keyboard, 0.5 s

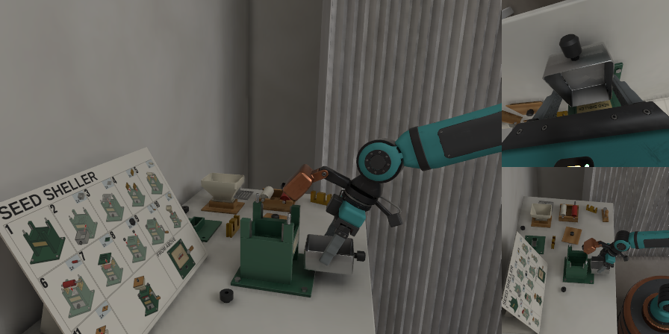R 168 376 744, -41 91 10, -24 0 -97, 87. Camera 446, 0 25 97, 100 -1 0

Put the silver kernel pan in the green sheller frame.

> a3 f4 x10
